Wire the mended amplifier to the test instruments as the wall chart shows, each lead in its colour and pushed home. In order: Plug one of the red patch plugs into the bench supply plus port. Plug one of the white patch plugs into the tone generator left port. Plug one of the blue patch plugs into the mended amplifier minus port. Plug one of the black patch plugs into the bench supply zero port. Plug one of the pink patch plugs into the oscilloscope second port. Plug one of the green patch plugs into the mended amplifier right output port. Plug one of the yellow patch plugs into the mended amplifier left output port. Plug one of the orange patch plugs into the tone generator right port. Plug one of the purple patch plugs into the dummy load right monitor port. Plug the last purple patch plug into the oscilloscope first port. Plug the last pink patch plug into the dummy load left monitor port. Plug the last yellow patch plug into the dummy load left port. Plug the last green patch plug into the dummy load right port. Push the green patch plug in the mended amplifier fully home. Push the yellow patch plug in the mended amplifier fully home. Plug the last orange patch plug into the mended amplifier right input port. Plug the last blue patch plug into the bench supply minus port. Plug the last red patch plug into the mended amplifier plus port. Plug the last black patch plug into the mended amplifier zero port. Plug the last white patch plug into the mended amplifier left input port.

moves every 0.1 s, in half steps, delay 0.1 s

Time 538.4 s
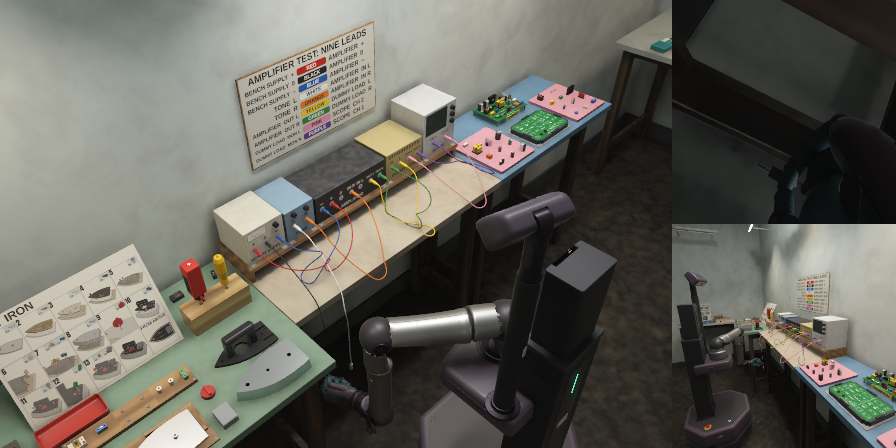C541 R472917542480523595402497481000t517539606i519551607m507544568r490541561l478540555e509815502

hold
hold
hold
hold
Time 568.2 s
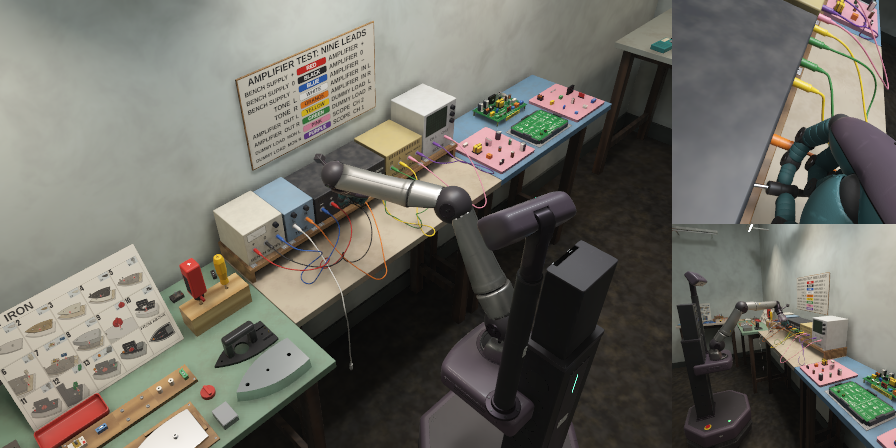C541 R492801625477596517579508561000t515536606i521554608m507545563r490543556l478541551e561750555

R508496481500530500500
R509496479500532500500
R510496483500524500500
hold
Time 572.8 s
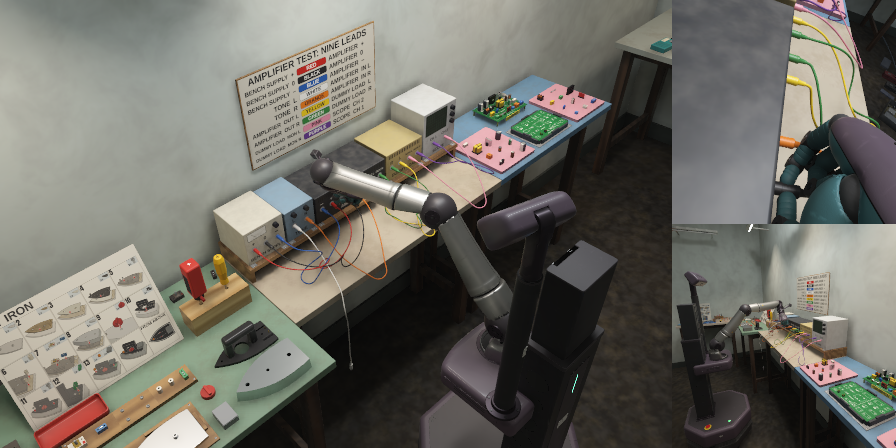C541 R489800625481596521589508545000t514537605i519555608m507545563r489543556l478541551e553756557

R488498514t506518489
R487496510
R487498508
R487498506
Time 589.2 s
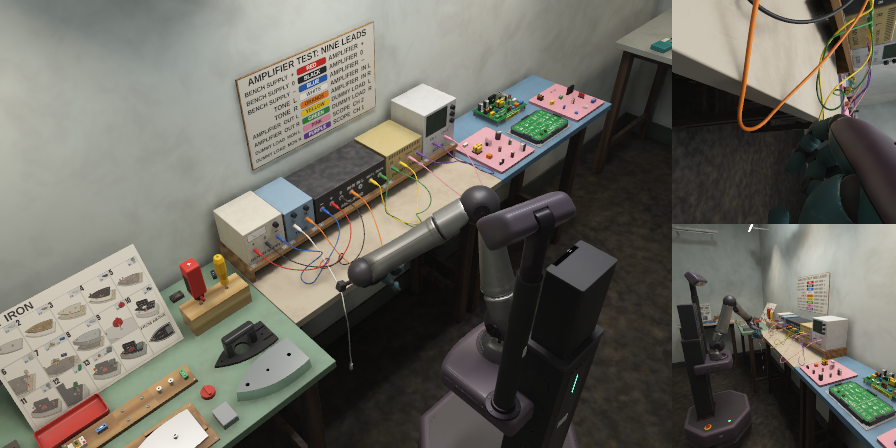C541 R527826561559580509498490599018t517524606i517570607m506543574r490541566l478540559e575738538

R496586466516462468500e398548523
R488594469516460472500e390554504
R482600472515458474500e385556485
R477606475515458476500e380564473
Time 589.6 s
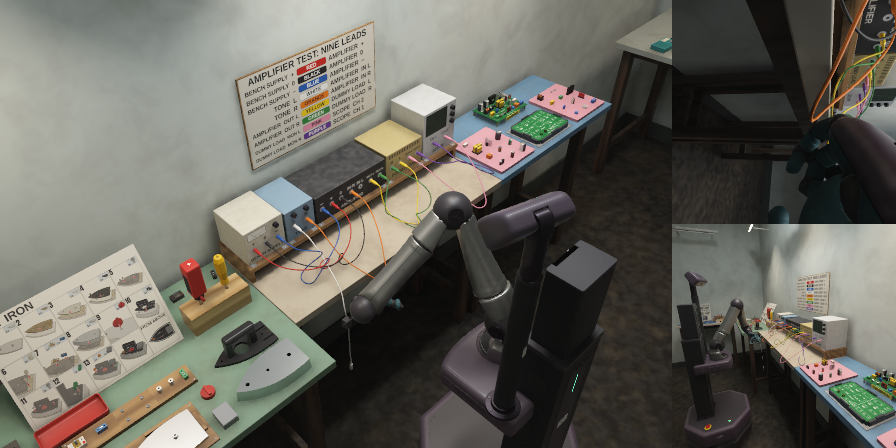C541 R526841556569565532472483595018t517524606i517570607m506543574r490541566l478540559e555747542

R473610477515456478500e379574469
R471612478515456478500e379582455
R471614478515454478500e384590449
R471614478517454478500
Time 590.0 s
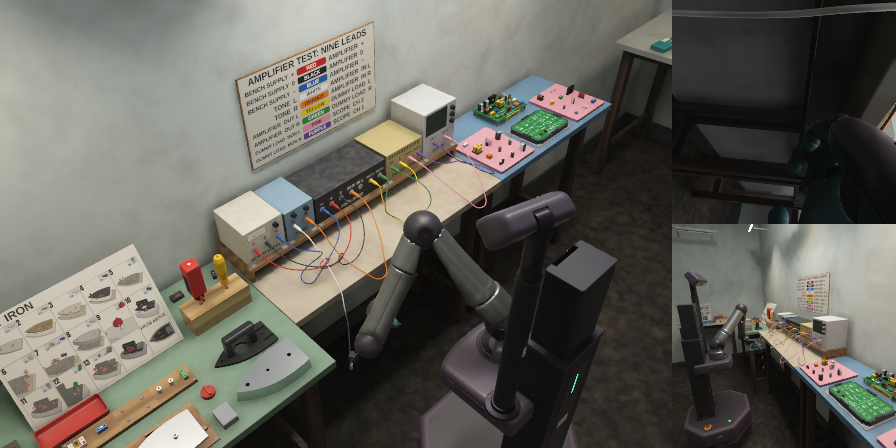C541 R522856554567555550452481586018t517524606i517570607m506543574r490541566l478540559e541755539

R473614479516454480500e399604435
R473612479516454480500e409602423
R473610479516454480500
R473602479514454480500
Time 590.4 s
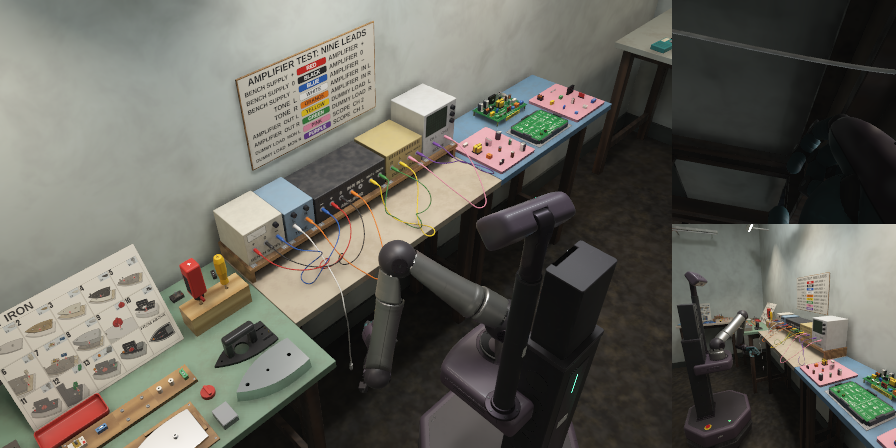C541 R517874552558542570430481569018t517524606i517570607m506543574r490541566l478540559e524771529

R475596481512452482500
R477584481510452485500
R481574480508450485500
R483566480506450487500
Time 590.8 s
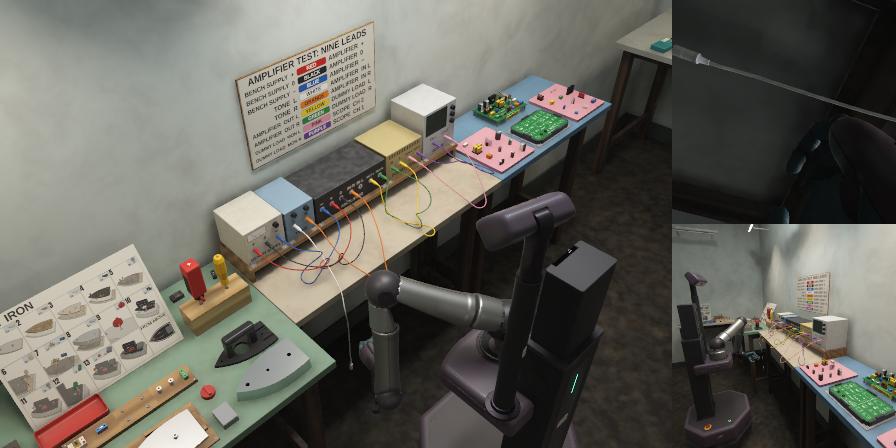C541 R511889549539530587412486545018t517524606i517570607m506543574r490541566l478540559e513790516

R484560482504448487500e481564460
R484558482504448487500
R484556484504448487500
R484556484505448489500
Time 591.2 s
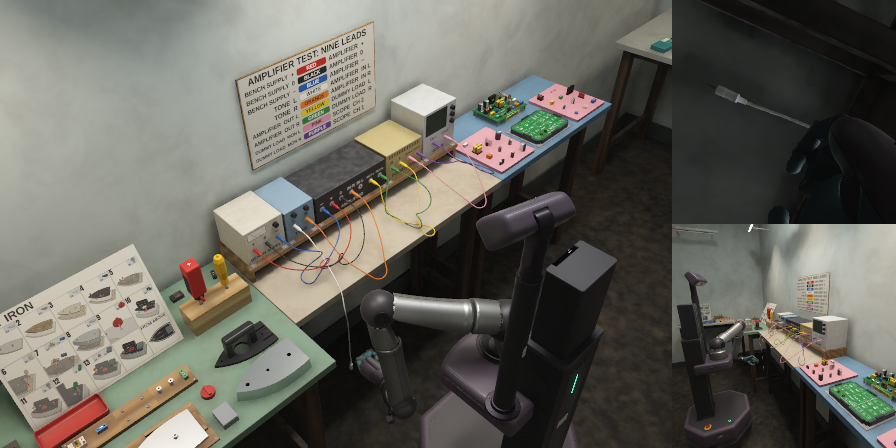C541 R508898547519526595403491522018t517524606i517570607m506543574r490541566l478540559e511798511

R484556484503448490500
R484556484502450488500
R486554486502452488500
R491540489503464492500
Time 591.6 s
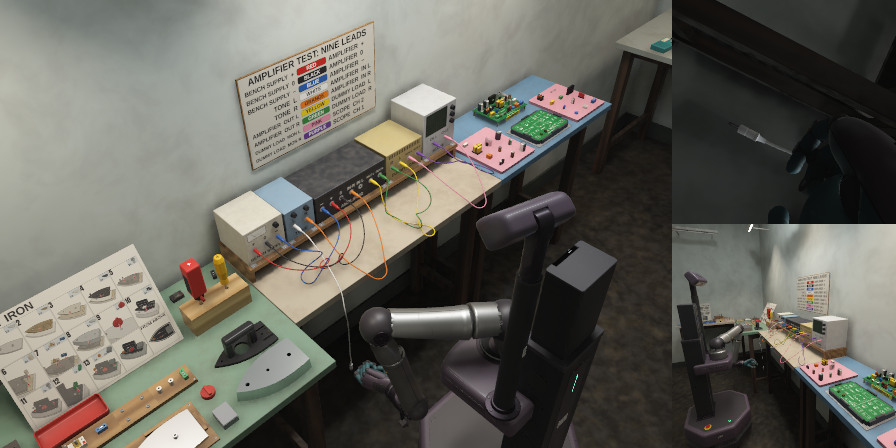C541 R504907544494523597400497495018t517524606i517570607m506543574r490541566l478540559e509807504

hold
hold
hold
hold
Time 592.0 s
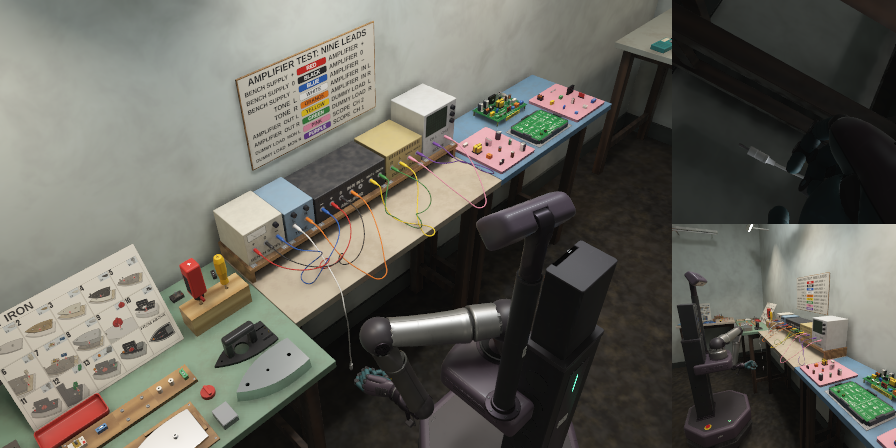C541 R503911543483522596402500482018t517524606i517570607m506543574r490541566l478540559e509813501

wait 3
R500498502
hold
hold
R481502509500510500500
R460506517498520500500
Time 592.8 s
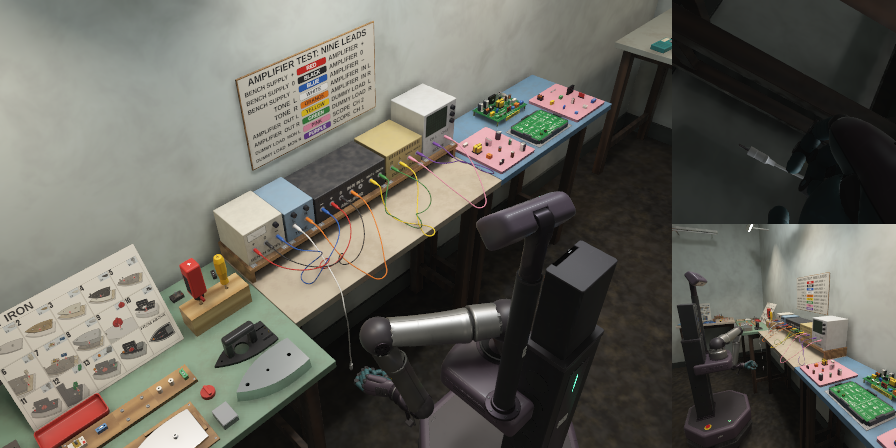C541 R502911544484522596401500483018t517524606i517570607m506543574r490541566l478540559e509813501

R445510523498528502500
R439512528498530502500
R437514530498532502500
R439512528496530502500
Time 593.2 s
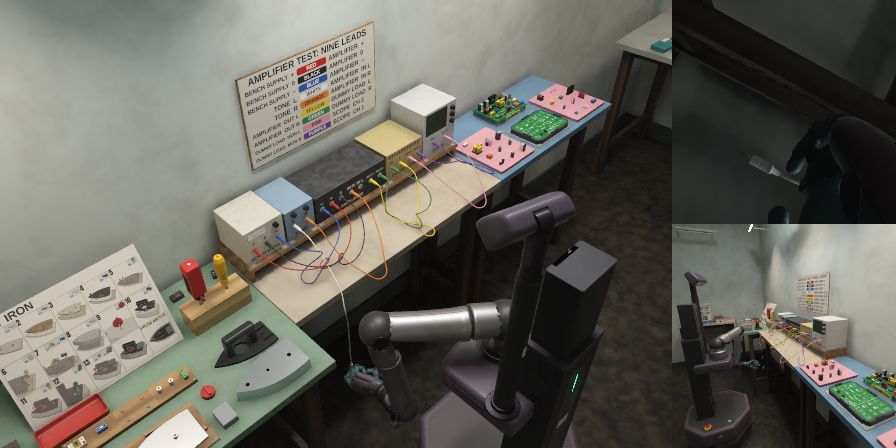C541 R493913548498523597400499499018t517524606i517570607m506543574r490541566l478540559e509811506

R456508520498522500500
R475504511498512500500
hold
hold
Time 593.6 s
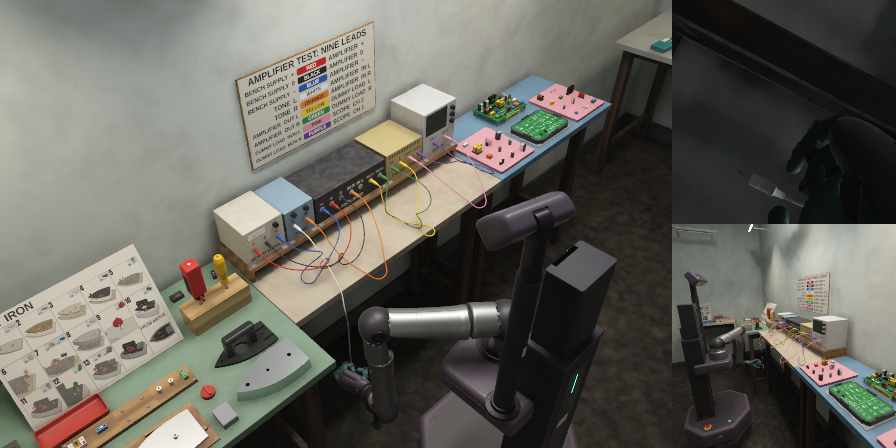C541 R488914550508524597400499508018t517524606i517570607m506543574r490541566l478540559e509811508

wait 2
R499504508t500501500i500499500
R496510515t500504499i500497499m500500499r500500499l501500499
R497514521t500501500i500499500m500501500r500499500l501499500
R499512522t500503499i500497499m500500499r500500499l500500499
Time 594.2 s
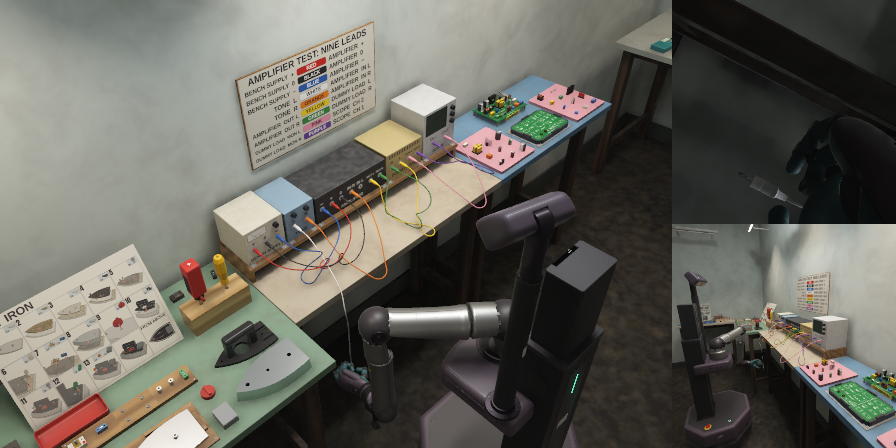C541 R488915551508524597400499508016t517525606i517569607m506543574r490541566l479540559e509812509

R501508522t500502501i500497501m500500501r500500501l500500501
R501506522t500501500i500498500m499500500r501500500e500508514
R502502516t500501501i500499501m500500501r500500501e500508512
Rt500502499i500497499m500500499r500500499l500500499e500504512
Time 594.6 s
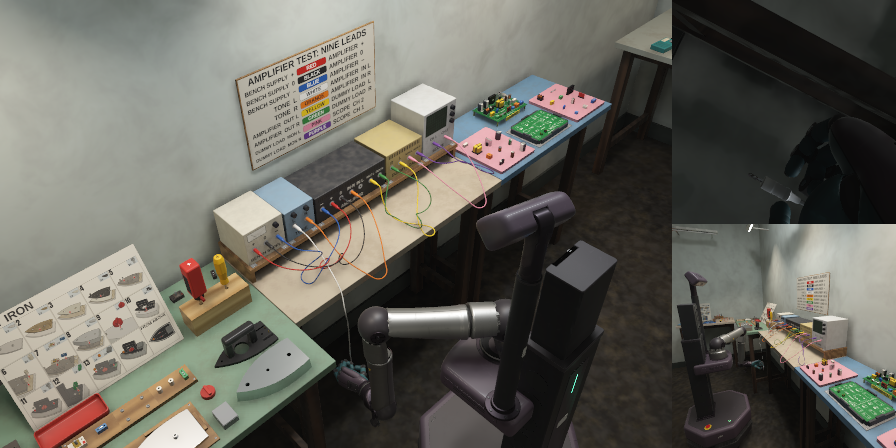C541 R487916554508524597400499508012t517528606i517566607m506543574r490540566l479539559e508813510

Rt500499500i500500501m500500501r499500500l501500500
R502500502t501500500
Rm500500501r500500501l500500501
Rt501504501i501495500
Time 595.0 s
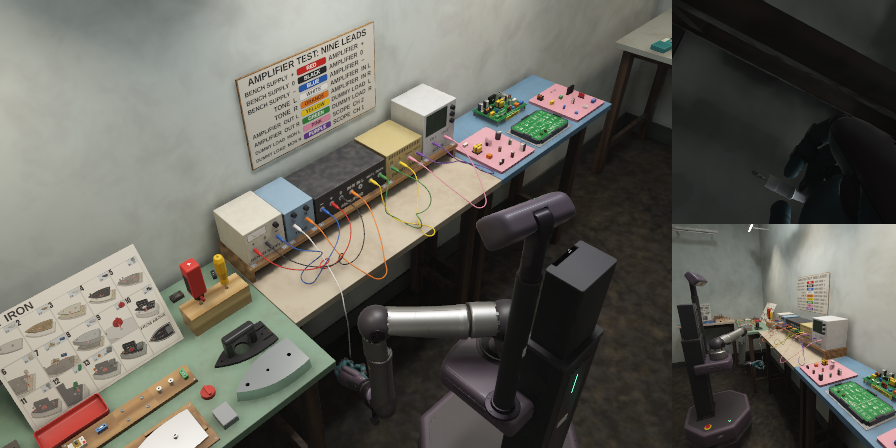C541 R488917556508524597400499508011t517528606i517566608m506543575r490540566l479539560e508814512

Rt500505500
Ri501494499
Ri500494500
R500498500i500495500
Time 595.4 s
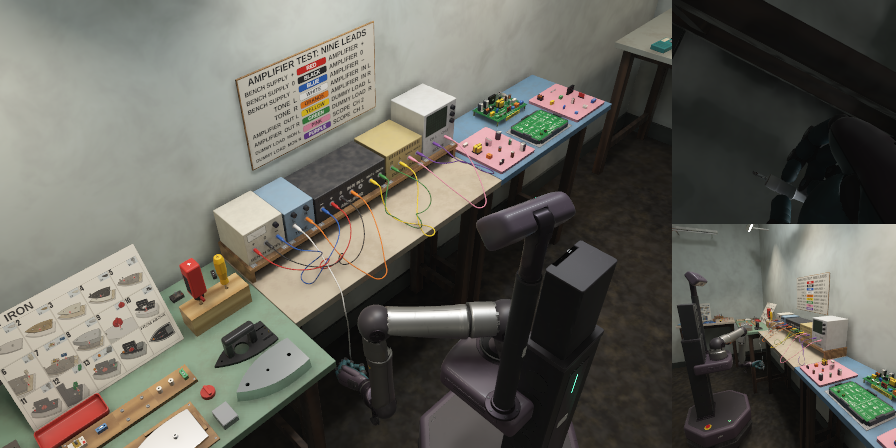C541 R488917556508524597400499508003t518533606i519560608m506543575r490540566l478539560e508814512

Rt500501500i500495500
Rt500498500i500499499
Rt501502499i501497498m500500499r500500499l500500499
Rt501506497i501494496m500500497r500500497l501500497
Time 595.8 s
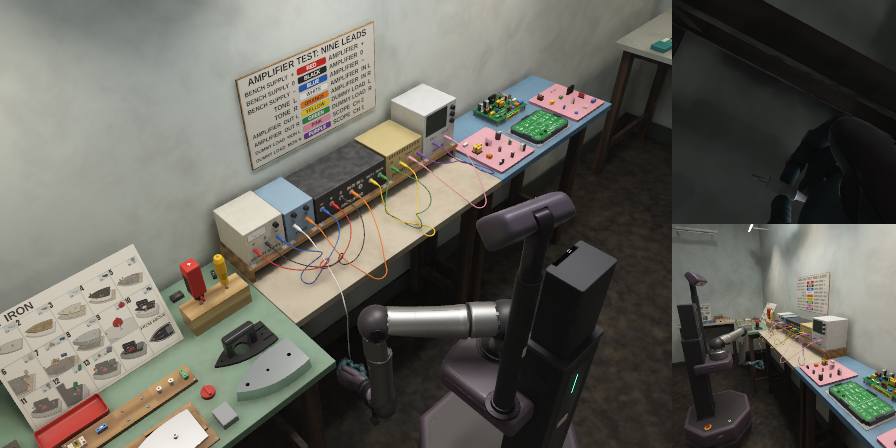C541 R487917556508524597400499508002t518532606i519556608m506543575r490540566l478539560e508814512

Rt501508496i502493496
Rm500500497r500500497l501501497
Rt500508497i501492497m500500497r500500497
Rm500500497r500500497l500500498
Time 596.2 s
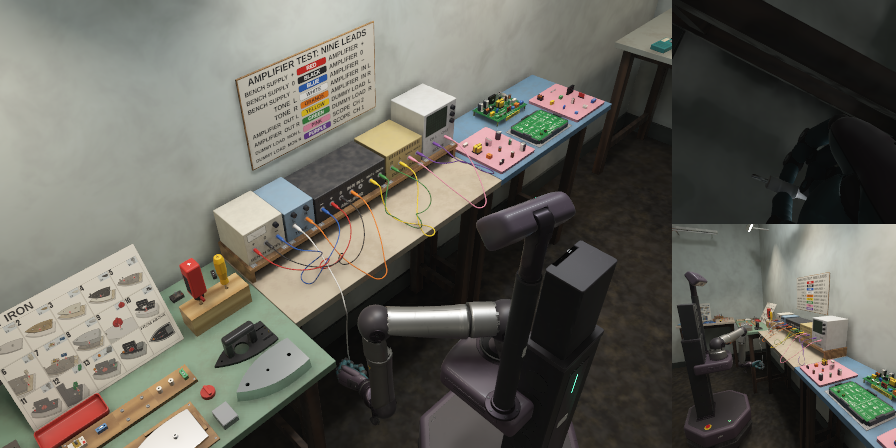C541 R487917556508524597400499508000t518535605i520555607m506543571r490540563l479540556e508814512

Rm500500497r500500497l500500498
Rt501508496m500500497r500500497l500500498
hold
Rm500500497r500501497l500501498
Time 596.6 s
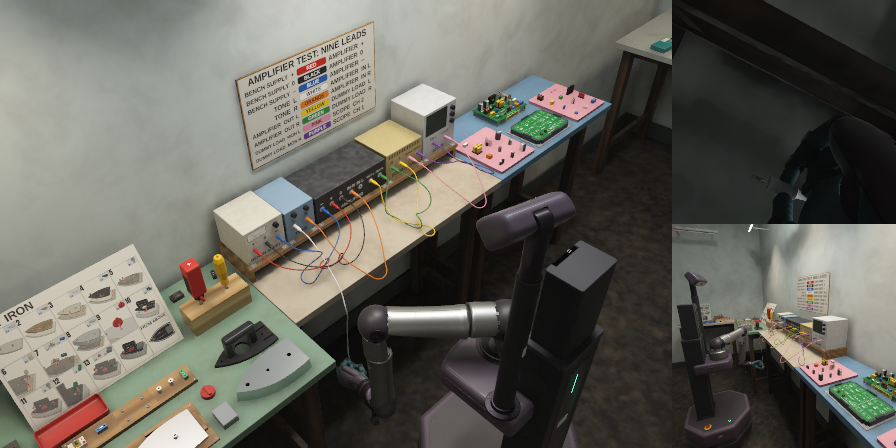C541 R487917556508524597400499508000t517535606i519555608m506543567r490540559l479540554e508814512

hold
Rt501507497i501493496m500501498l500501498e502500466
Rt501506497m500501498r500501499e504498435
Ri501494496e508500408
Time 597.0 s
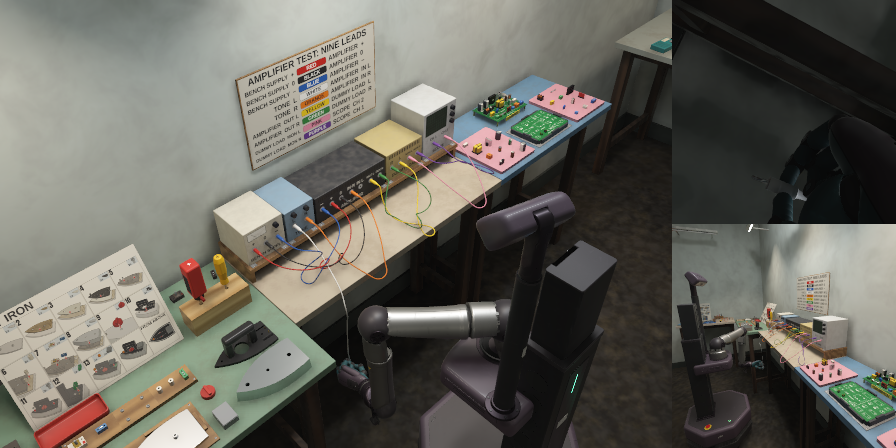C541 R487917556508524597400499508000t517535606i519555608m506544564r490541557l478541552e508814511

Rm500501499r500502499e513504399
Ri501494497e519510395
R503496496498502502500e521504400
R512492486485508506500e518480433
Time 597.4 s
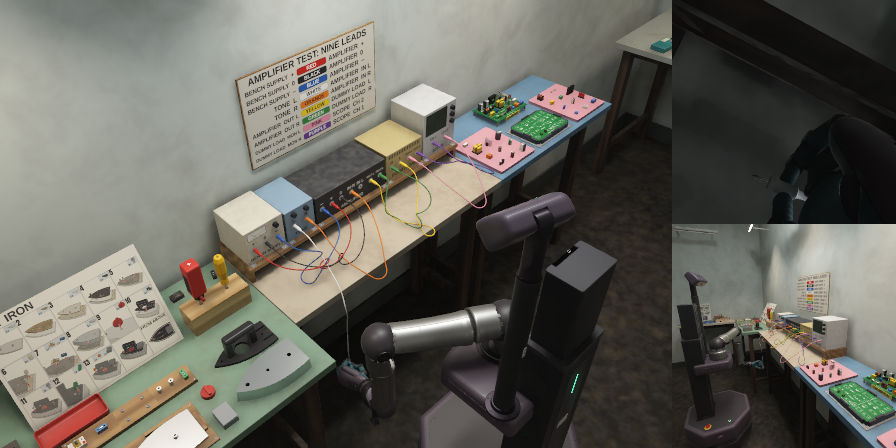C541 R488917556508524597400499508000t517535606i519555608m506545563r490543556l478541551e510814497

R523488475471514512500e511454474
R530486466462520515500
R534484463458522516500
R535484461456524516500
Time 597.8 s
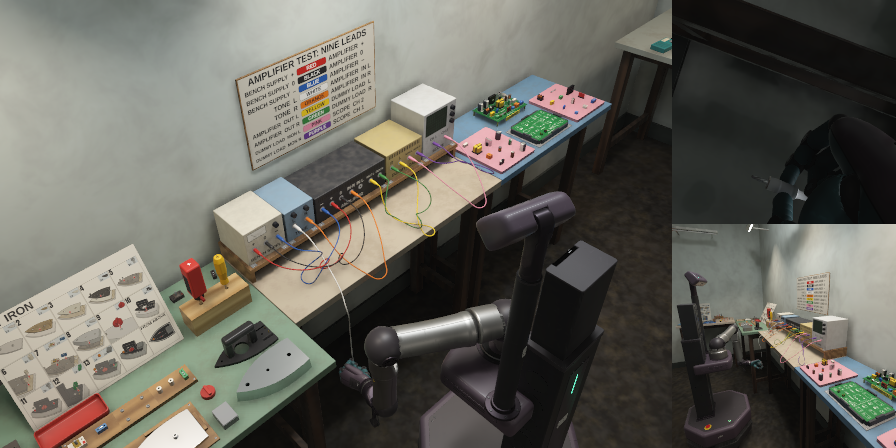C541 R491916552513538592401495516000t517535606i519555608m506545563r490543556l478541551e512809489

R536482463455524514500
R534474465453524514500
R530462470454524516500
R525444477454524516500
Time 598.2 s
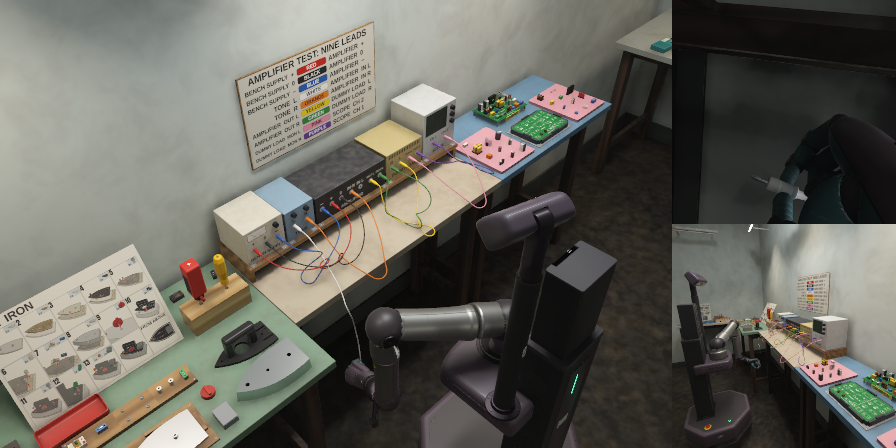C541 R497914546520560577405493530000t517535606i519555608m506545563r490543556l478541551e513796494

R520428481456522516500
R516414484456522516500
R514406486456522516500
R515402488455524514500
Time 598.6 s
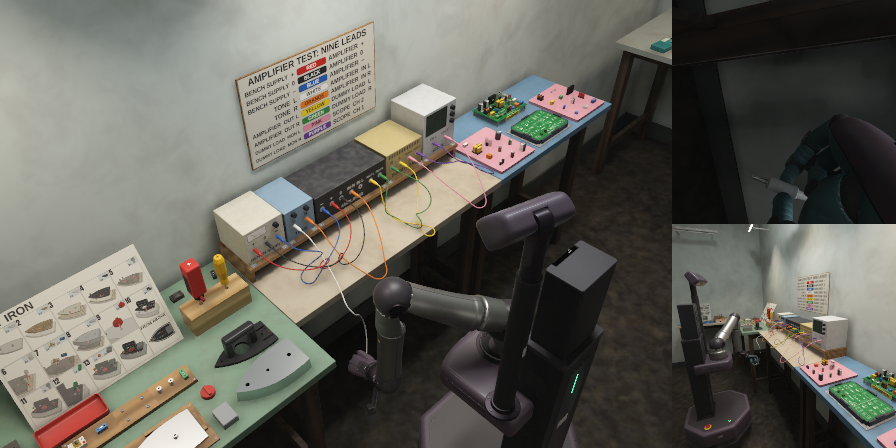C541 R500904542522579558410494543000t517535606i519555608m506545563r490543556l478541551e519778503

R515398490455522514500
R513390494457522514500
R509382495461520513500
R508370497465518513500
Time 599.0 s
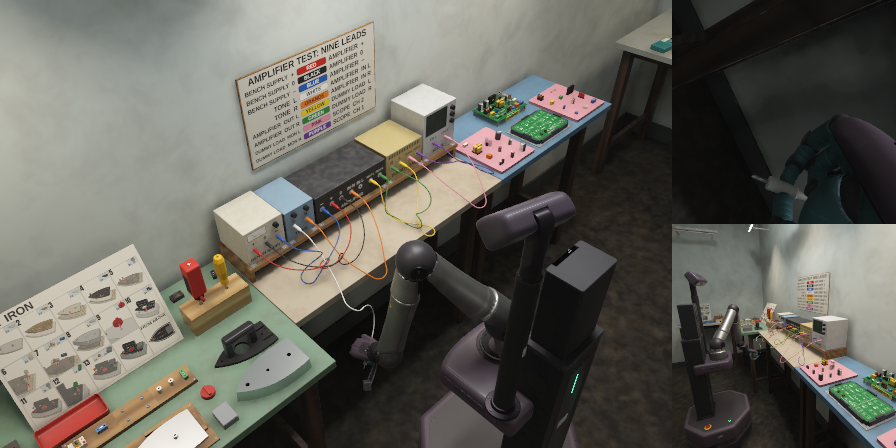C541 R502888540521591535416499554000t517535606i519555608m506545563r490543556l478541551e534757513

R504362499469516510500
R502354500471514510500
R502350502473512510500
R500348502475512509500
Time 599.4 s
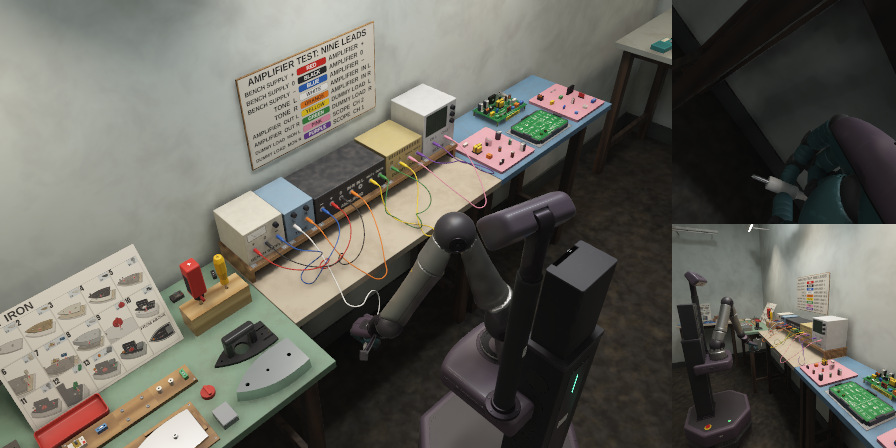C541 R502867539518597517421504562000t517535606i519555608m506545563r490543556l478541551e557740518

R500348502475512509500
R502348502475512507500
R502348502473514508500
R505352505473516508500t502505498i501494497
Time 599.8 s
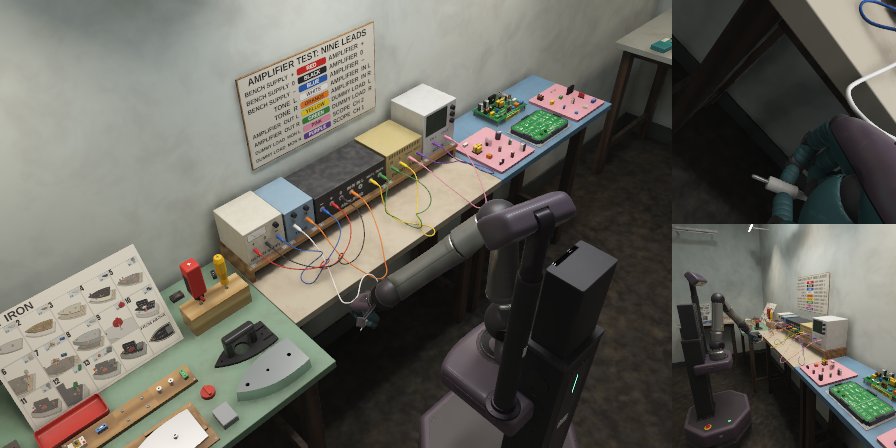C541 R502844539514599503425508566000t517535606i519555608m506545563r490543556l478541551e581732518

R507358509475520509500t501506497i502493496
R512368517475526509500
R515376524477534507500
R518382532477540507500
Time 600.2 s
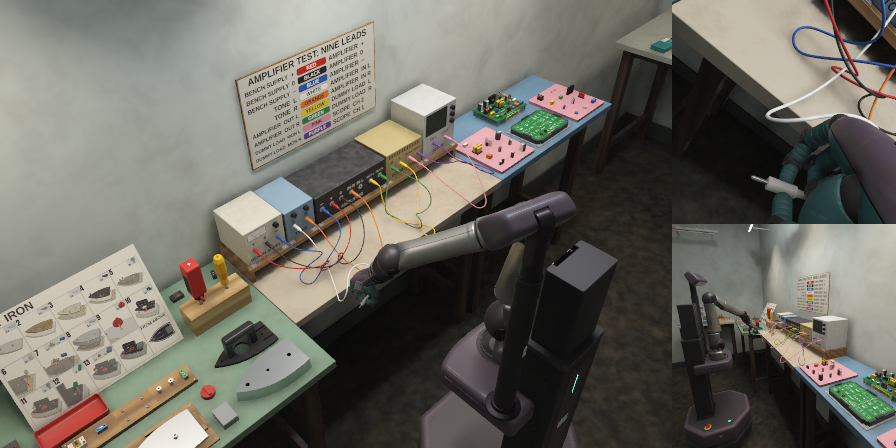C541 R502820541507599487435515574000t518535606i520555608m506545563r490543556l478541551e600731512

R521386536477544507500
R523388539477546507500
R524390541477548507500
R524396543479548507500
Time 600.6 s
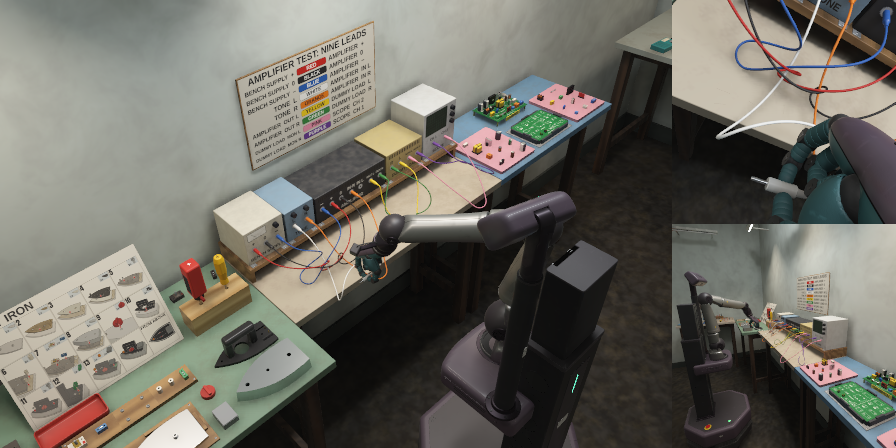C541 R505804545500597475451522585000t517535606i520555608m506545563r490543556l478541551e604732510

R525406549481548507500
R526422557483548506500
R527438565484550504500
R528458575486550502500
